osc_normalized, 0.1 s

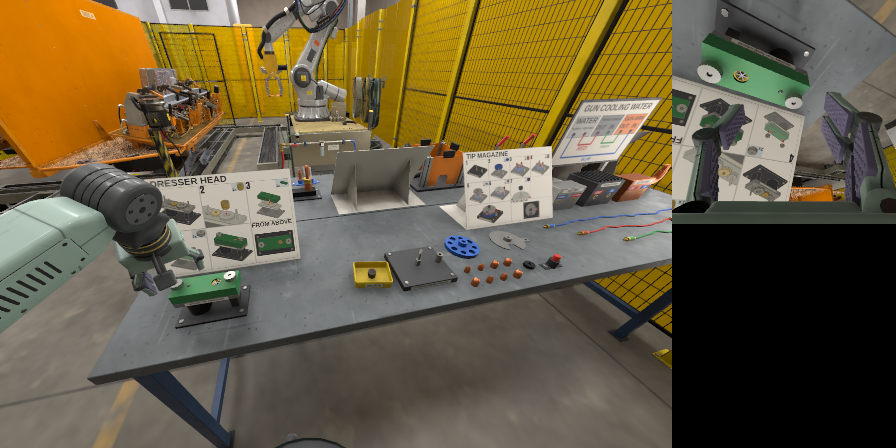R 648 218 177, 39 17 -91, -39 92 1, 80. Base. Camera 241 -23 534, 79 -22 -57, -26 -96 0

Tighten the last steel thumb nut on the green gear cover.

[-0.037, -0.029, 0.029, 0.036, -0.090, 0.034, -0.34, 0.000, 0.000, 0.000]
